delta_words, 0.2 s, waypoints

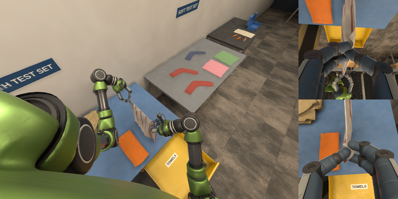R 30 629 260, -45 76 47, 72 0 69, 0, tips 0 -4 141, 12 8 145, -12 4 143. L -141 628 437, 43 83 -36, 71 -6 70, 0, tips 0 3 142, 12 -4 144, -12 -4 144. Base. Head 20 55. Camera 1823, 0 82 57, 100 0 0

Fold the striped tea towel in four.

R right 4 down 15 away 3 tipnear 1 tipright 1t500520487i500481490m500484491 L right 3 down 15 away 3 tipnear 1 tipleft 1t500480487i500517491m500516491 B500500500
